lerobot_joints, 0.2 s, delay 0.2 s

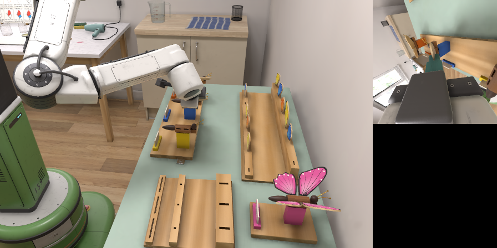R joints 104 56 -119 129 88 -63 30, 629 -13 133, 9 76 -65, -8 -64 -76, 2. Torso joints 605. Base. Camera 630 -910 638, -2 83 -56, 100 2 -2
{"j1.pos": 104.2, "j2.pos": 55.9, "j3.pos": -118.5, "j4.pos": 128.7, "j5.pos": 88.5, "j6.pos": -63.1, "j7.pos": 29.6, "grip.pos": 2, "t1.pos": 604.8, "forward.pos": 0.0, "left.pos": 0.0, "turn_left.pos": 0.0}

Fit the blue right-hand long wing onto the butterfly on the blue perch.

{"j1.pos": 104.0, "j2.pos": 55.3, "j3.pos": -119.2, "j4.pos": 128.5, "j5.pos": 87.5, "j6.pos": -62.7, "j7.pos": 29.9, "grip.pos": 0, "t1.pos": 604.8, "forward.pos": 0.0, "left.pos": 0.0, "turn_left.pos": 0.0}
